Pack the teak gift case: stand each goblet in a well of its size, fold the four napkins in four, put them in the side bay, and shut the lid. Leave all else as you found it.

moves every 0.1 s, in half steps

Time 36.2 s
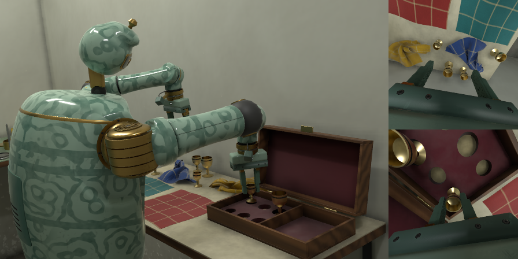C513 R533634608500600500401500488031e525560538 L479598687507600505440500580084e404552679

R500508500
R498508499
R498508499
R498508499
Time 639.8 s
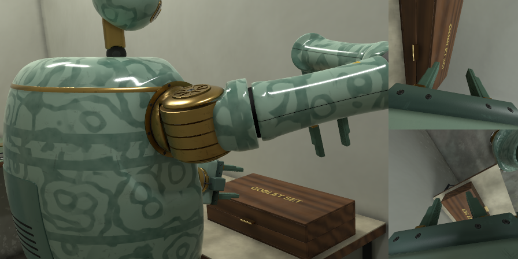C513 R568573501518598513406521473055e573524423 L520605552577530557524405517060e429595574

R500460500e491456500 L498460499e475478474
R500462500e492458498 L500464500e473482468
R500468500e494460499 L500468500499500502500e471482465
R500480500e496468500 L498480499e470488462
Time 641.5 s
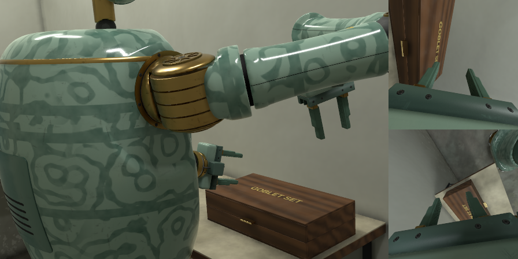C513 R568565501517598513406520473055e571513423 L520596552576531557525405518060e421591563

done
